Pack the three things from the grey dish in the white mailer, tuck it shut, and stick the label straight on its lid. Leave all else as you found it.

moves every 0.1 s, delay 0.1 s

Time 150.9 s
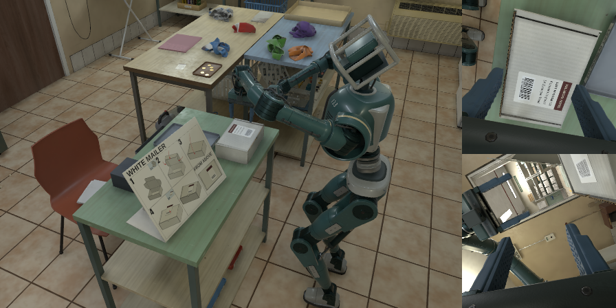C538 R539733645451503413519598493060e632705719 L513727610500600500407500538080e533669538

hold
hold
hold
hold
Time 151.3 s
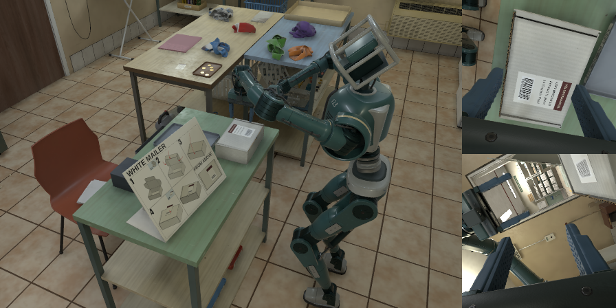C538 R539733645451503413519598493060e632705719 L513727610500600500407500538080e533669538

hold
hold
hold
hold
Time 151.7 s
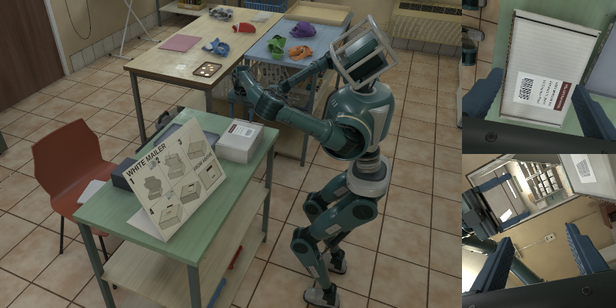C538 R539733645451503413519598493060e632705719 L513727610500600500407500538080e533669538

done
